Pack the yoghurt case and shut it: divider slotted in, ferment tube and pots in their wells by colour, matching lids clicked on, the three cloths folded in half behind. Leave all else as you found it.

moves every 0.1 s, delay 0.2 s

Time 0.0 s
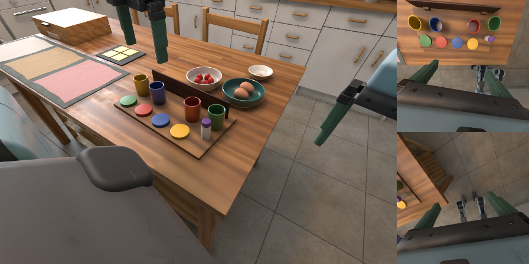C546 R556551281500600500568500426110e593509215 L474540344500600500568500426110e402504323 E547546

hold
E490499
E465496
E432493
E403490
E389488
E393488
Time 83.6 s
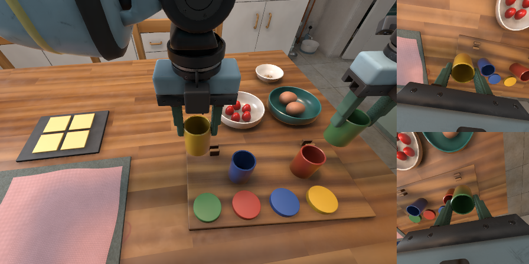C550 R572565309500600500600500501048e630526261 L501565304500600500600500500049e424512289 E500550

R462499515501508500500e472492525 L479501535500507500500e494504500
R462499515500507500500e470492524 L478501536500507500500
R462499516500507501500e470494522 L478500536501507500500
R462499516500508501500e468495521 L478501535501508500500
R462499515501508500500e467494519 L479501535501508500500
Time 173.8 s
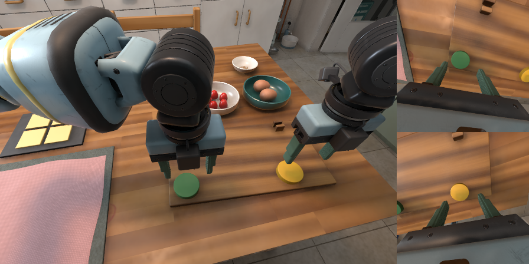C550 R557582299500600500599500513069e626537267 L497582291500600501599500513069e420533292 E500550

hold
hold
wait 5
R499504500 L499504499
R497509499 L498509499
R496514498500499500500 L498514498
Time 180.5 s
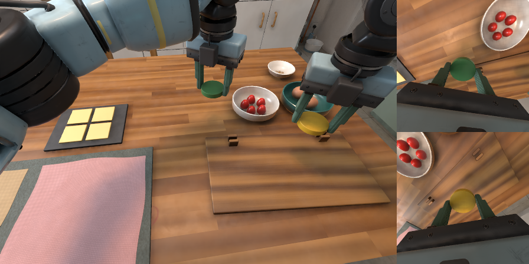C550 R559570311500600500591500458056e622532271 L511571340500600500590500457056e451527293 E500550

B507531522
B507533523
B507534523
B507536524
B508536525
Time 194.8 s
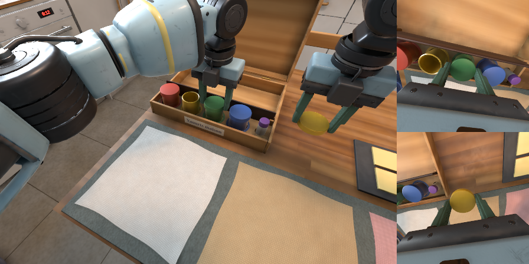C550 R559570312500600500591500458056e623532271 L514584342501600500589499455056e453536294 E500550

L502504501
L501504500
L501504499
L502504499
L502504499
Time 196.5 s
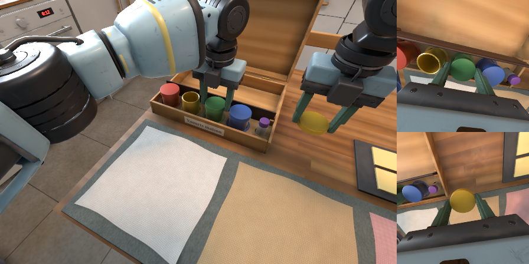C550 R559570312500600500591500458056e623532271 L514584341500600501589500455056e453536294 E500550

L499504501499502501500
hold
L498505500500498500500
L499504501500496500500
hold
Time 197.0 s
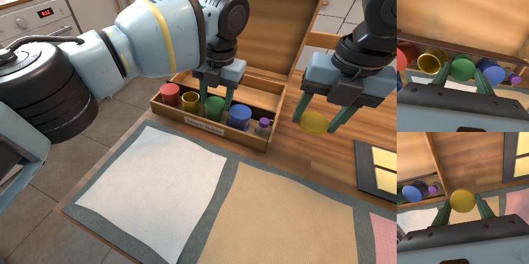C550 R559570312500600500591500458056e623532271 L514584342500600500589500455056e453536294 E500550

L499504500
L499505499500501500500
hold
L499504500
hold
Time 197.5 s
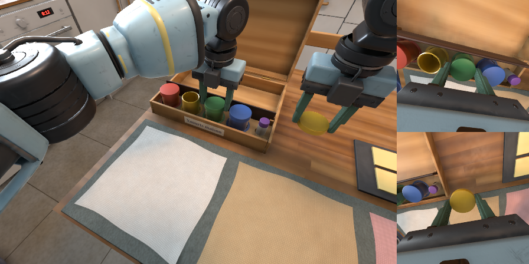C550 R559570312500600500591500458056e623532271 L514584341501600501590500456056e452536294 E500550

L499504500499501501500
L500504501499503501500
hold
L499504500500499500500
L500504500500496500500
hold
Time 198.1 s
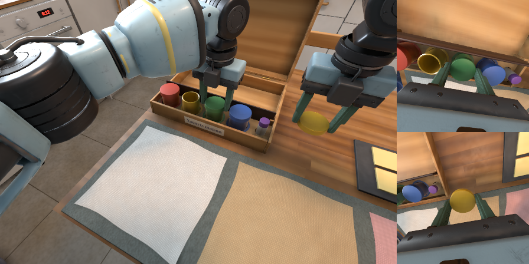C550 R559570312500600500591500458056e623532271 L514584342500600500589500454056e453536294 E500550

L500505500499500500500
L499504500499503500500
L499504500499504500500
L500504500500501500500
hold
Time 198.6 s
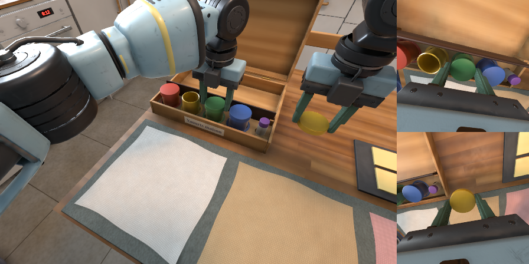C550 R559570312500600500591500458056e623532271 L514584342500600500589500454056e453536294 E500550

hold
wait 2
L500505500499499500500
L499504501499497500500
L499504501499497500500
L499504500500499501500
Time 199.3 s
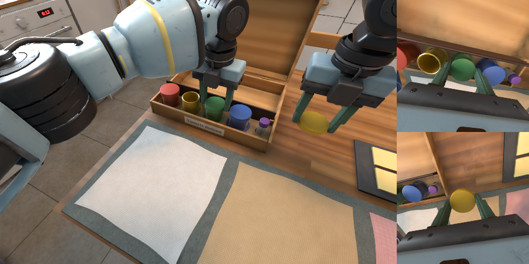C550 R559570312500600500591500458056e623532271 L514584342501600500590500456056e453536294 E500550

L499504501500502501500
L498504502499503500500
L499504501499501500500
L500505501500498500500
L500504501500497501500
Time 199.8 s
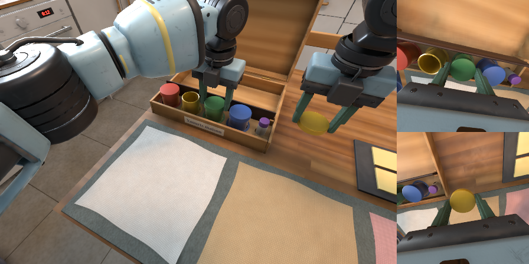C550 R559570312500600500591500458056e623532271 L514584342500600500589500454056e453536294 E500550

L500504501
L501504501500502500500
L500504500500504500500
L500504500499502500500
L501504499499498500500
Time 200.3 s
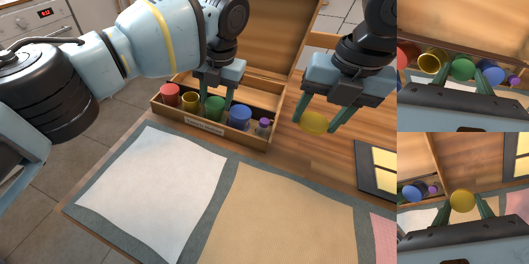C550 R559570312500600500591500458056e623532271 L514584342500600501589500454056e453536294 E500550

L501504499500496500500
L500504499
L499504499499501500500
L499504499499504500500
L499504499
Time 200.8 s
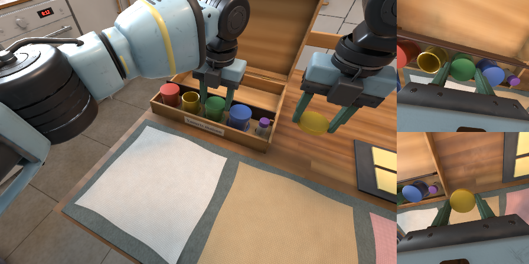C550 R559570312500600500591500458056e623532271 L514584341500600501590500456056e453536294 E500550

L498504500499499500500
L498504500499497500500
L498504501499497500500
L498505502499500501500
L498504502500503501500
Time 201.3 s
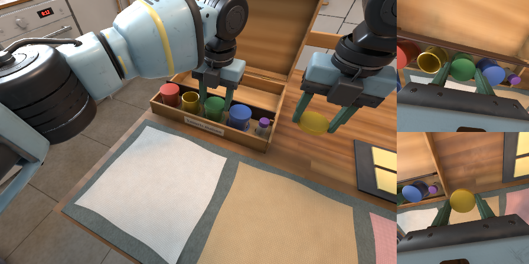C550 R559570312500600500591500458056e623532271 L514584341501600500590499456056e452537294 E500550

hold
L499505502500500500500
L499505503499497500500
L500504502
L501504501500499501500
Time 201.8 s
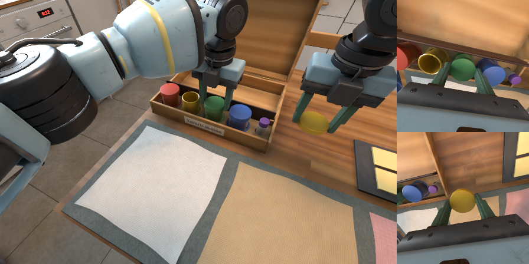C550 R559570312500600500591500458056e623532271 L514584342501600500590499456056e453537294 E500550

L501505501500502501500
L501504500500503500500
L501504500
L501504499500498500500
L502504499500496500500
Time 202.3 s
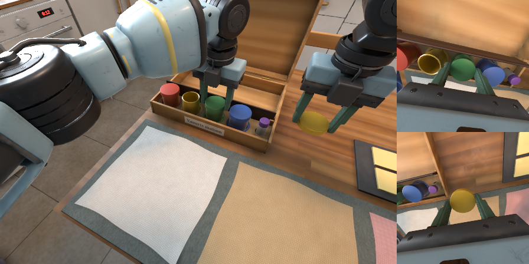C550 R559570312500600500591500458056e623532271 L514584342500600500589500454056e454536294 E500550

L501504499
L501504498499502500500
L501504498499504500500
L501504498
L500504498499499500500
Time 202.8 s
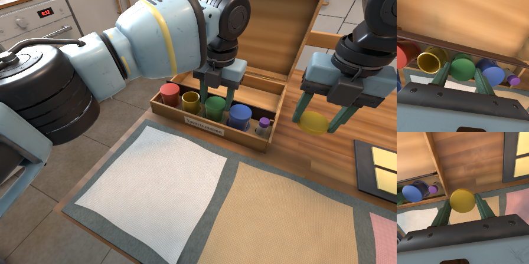C550 R559570312500600500591500458056e623532271 L514584341500600501589501455056e454537294 E500550

L500504498499497500500
L499504498
L499504498499501500500
L498505499499503500500
L498504499499503500500
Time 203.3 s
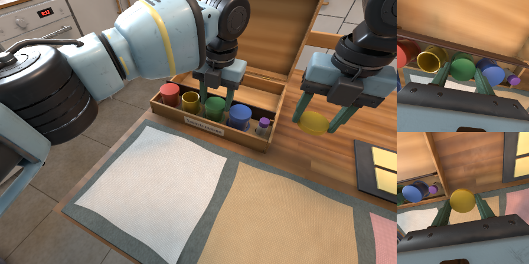C550 R559570311500600500591500458056e623532271 L514584341500600501590500456056e453537294 E500550

L498504499499500500500
L498505500499497500500
L497505501499497501500
L498504501499499501500
L498504502499502501500
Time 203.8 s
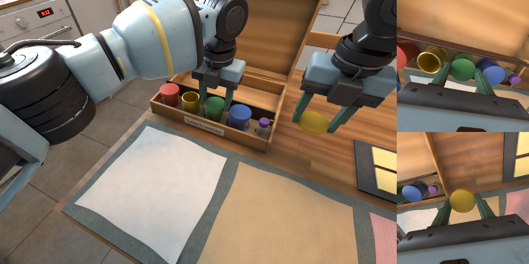C550 R559570312500600500591500458056e623532271 L514584341501600501590500456056e452537294 E500550

L498504502499503501500
L499505502
L500505501500498500500
L500504500500496500500
L499504500
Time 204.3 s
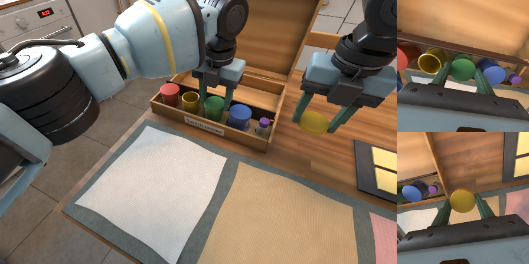C550 R559570312500600500591500458056e623532271 L514584342500600500589500455056e453537294 E500550

L499504501500502501500
L500504501500504501500
L500504501499502500500
L499504500499498500500
L500505500500496500500
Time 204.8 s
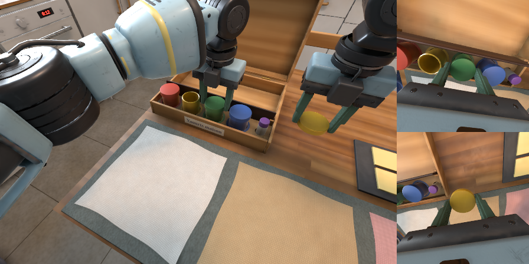C550 R559570312500600500591500458056e623532271 L514584342500600500589500454056e453537294 E500550

L500504500500498500500
L500504500499501500500
L500504500499504500500
L499504500
L499504500500499500500
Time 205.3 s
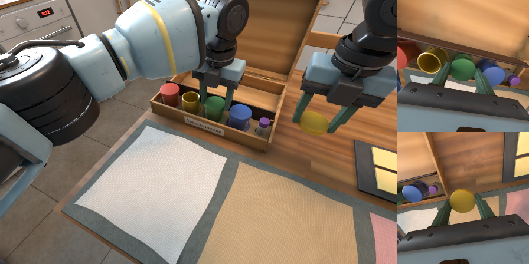C550 R559570312500600500591500458056e623532271 L514584342500600500590500455056e453537294 E500550

L500504500500496500500
hold
L499505501499500500500
L499505501499503500500
L499504501499503501500
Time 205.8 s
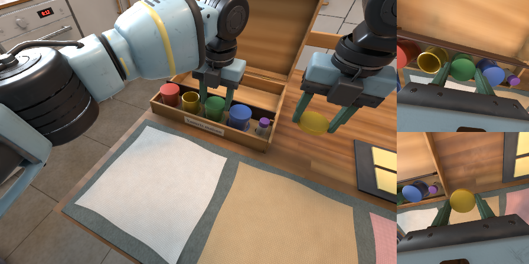C550 R559570312500600500591500458056e623532271 L514584342501600500590500456056e453537294 E500550

L499504501500502501500
hold
hold
L499505500499499500500
L499508500499498500500
L499509501
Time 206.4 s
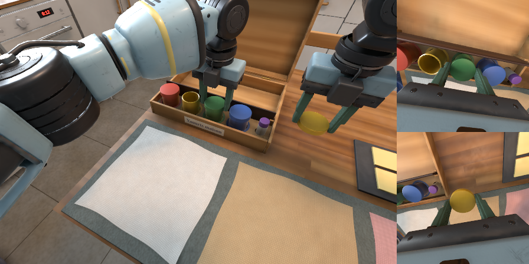C550 R559570312500600500591500458056e623532271 L514584342500600500589500454056e453537294 E500550

L499510501
hold
L499511501
L499512501
hold
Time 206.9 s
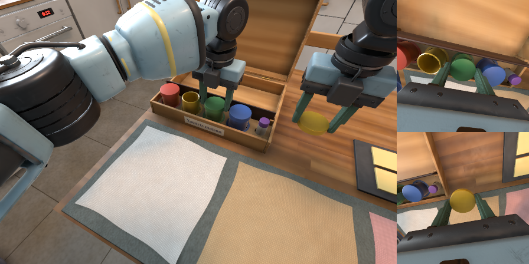C550 R559570312500600500591500458056e623532271 L514585342500600500589500455056e453538294 E500550

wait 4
L499508501
L499504501
L499501501
L499498501
hold
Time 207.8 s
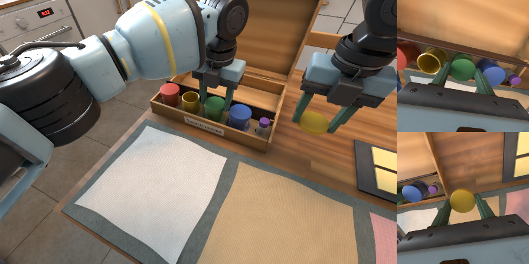C550 R559570311500600500591500458056e623532271 L514584342500600499589499455056e453537294 E500550

hold
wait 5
L500501500
L500502500
hold
hold
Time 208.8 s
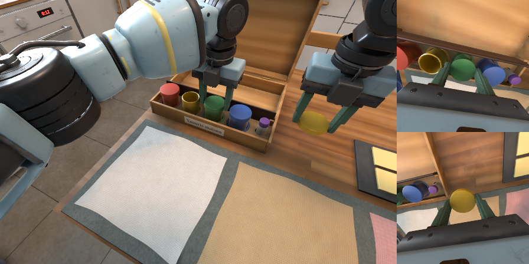C550 R559570311500600500591500458056e623532271 L514584342500600500589500455056e454537293 E500550

hold
L500500500500500500510
L500500500500500500506
hold
hold
hold
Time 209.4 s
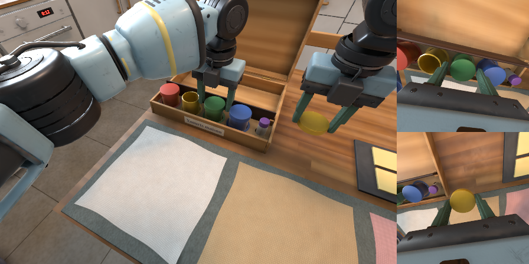C550 R559570311500600500591500458056e623532271 L514585342500600500589500455062e453537293 E500550

hold
L500489499
L499477499500500500504
L495469499
L488469497500499500500
L475477494500498500500
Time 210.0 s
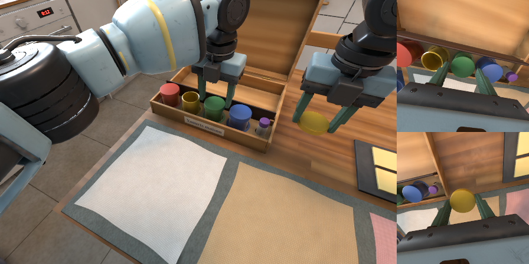C550 R559570311500600500591500458056e623532271 L513578341500600500589500455066e453533293 E500550

R498500501 L464487492500497500500e457495503
R491500505500498500500 L457493491500496500500
R483500510500496500500 L456494490500496500500
R475501515500495500500 L456495490499497500500e453493495
R470501518500494500500 L456495490499497500500e455489492
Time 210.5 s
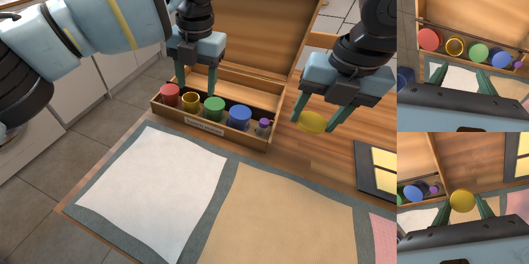C550 R557570313500600500591500460056e619532274 L496569338500600501592500460066e431532294 E500550

R467501519500493500500 L456494490499497500500
R467500520501493500500 L457494490499497500500
R467501520501493500500 L457495490499497500500e460492485
R467501520500493500500 L456495490500496500500e460487482
R467500519500493500500 L456493489500496500500
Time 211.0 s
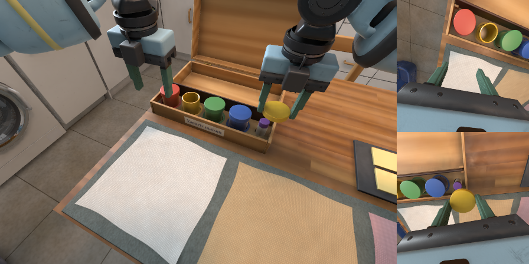C550 R540570323500600500596500471056e603531285 L472566333500600500594500465066e408528288 E500550

R467500519501493500500 L456494489499497500500
R467501520501493500500 L456495490499497500500
R468501520500493500500 L459495491500497500500
R467501520500493501500e463495507 L468496493500498501500
R467501520501493501500 L479497495500498501500
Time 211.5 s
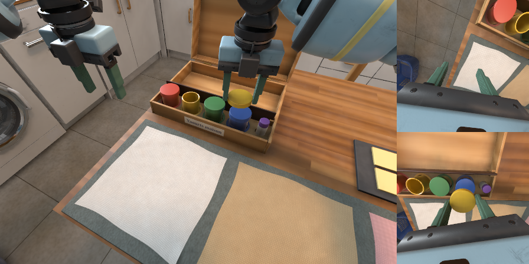C550 R522571334501600500599499484056e582530292 L448562327501600500596499471066e389527277 E500550

R467500520501493500500 L490498498
R468501519501493500500
R469502519501493500500
R470505518500493500500
R478513513500495500500
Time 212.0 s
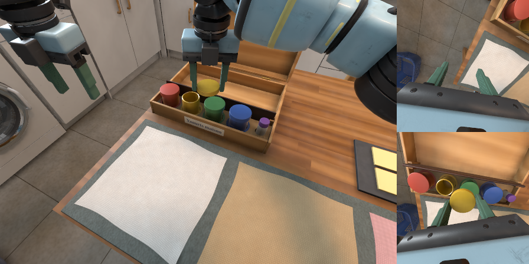C550 R504571345500600500600500497056e558529294 L440561326500600501596500473066e385527275 E500550

R487522508501498500500
R495522505
R499517502
R500509500
hold
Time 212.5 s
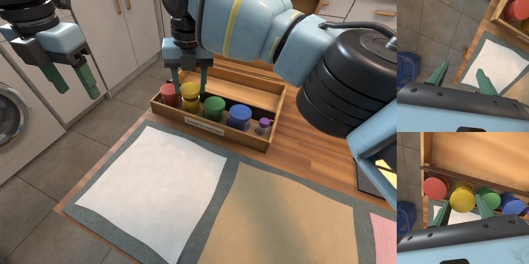C550 R496579350500600500600500503056e547532292 L440561326500600501596500473066e385527275 E500550

hold
hold
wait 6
R501500499
R502501499
hold
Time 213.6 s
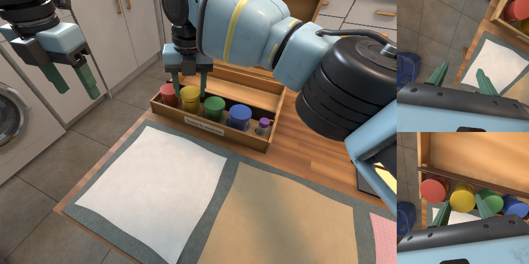C550 R496581350500600500600500503056e548534293 L440561326500600501596500473066e385527275 E500550

R500502500
hold
R500502500
R500503500
R500504500
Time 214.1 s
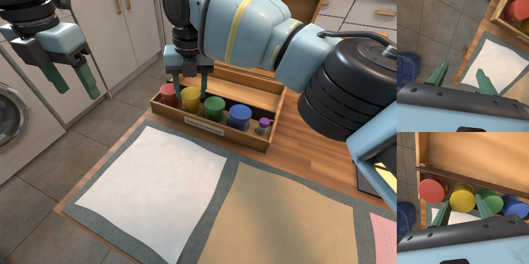C550 R496582349500600500600500503056e548534293 L440561326500600501596500473066e385527275 E500550

R500504500
R500503500
R500503500
R500504500
R500504500
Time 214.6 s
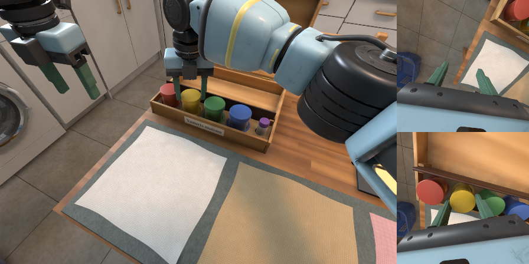C550 R496584349500600500600500503056e549535293 L440561326500600501596500473066e385527275 E500550

R500504500
R500506501
R500500500
hold
hold
hold
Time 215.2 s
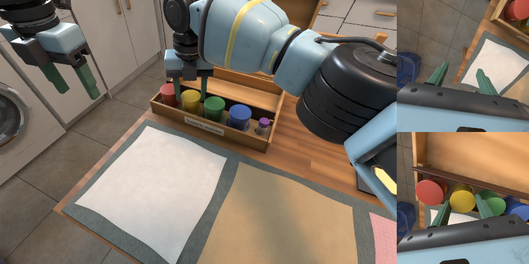C550 R496584349500600500600500503056e549536293 L440561326500600501596500473066e385527275 E500550

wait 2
R500501500
R500504501
R500507501
R500509500
R500510500
hold
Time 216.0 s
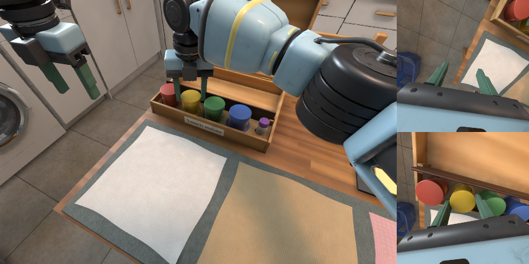C550 R496585350500600500600500503056e548536293 L440561326500600501596500473066e385527275 E500550

R500510500
R500511500
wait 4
R500507500
R500504500
R500500500
R500498500
hold
R500498500
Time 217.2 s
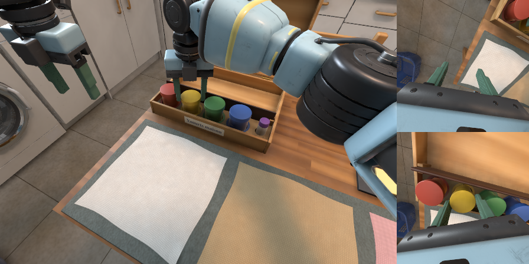C550 R496584349500600500600500503056e549536293 L440561326500600501596500473066e385527275 E500550

hold
hold
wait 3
R500501500
R500502500
R500502500
